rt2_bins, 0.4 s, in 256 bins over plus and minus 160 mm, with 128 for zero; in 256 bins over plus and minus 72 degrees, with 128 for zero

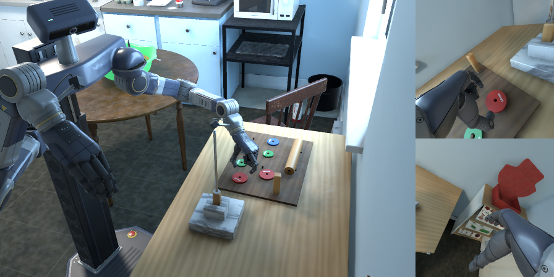R 486 -339 428, 0 0 -100, 100 0 0, 96, tips 15 -12 123, 21 106 124, 4 106 125, -13 107 122, -28 104 102. L 524 270 45, 5 -28 -96, -98 16 -9, 40, tips 15 -9 116, 15 -84 117, 6 -44 74, -10 -40 66, -21 -39 59. Base. Camera 1034 -708 933, -46 69 -56, 84 54 -4

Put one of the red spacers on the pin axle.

0 128 128 128 128 128 128 0 128 128 128 128 128 128 128 128 128 128 128 128 128 128 128 123 118 132 110 139 131 149 128 128 128 128 128 128 128 128 128 128 128 128 128 128 128 128 128 128
